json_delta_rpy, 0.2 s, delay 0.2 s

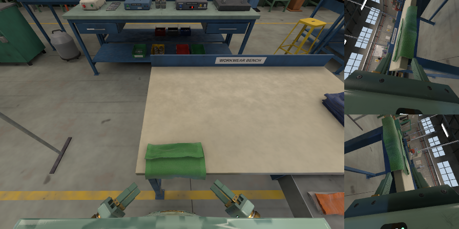R 238 -169 828, 74 67 -6, 9 -1 100, 55. L 227 141 829, 73 -68 -7, -10 0 -100, 55. Base. Head 0 52. Camera 124 0 1418, 62 0 -78, 0 -100 0

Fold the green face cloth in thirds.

{}
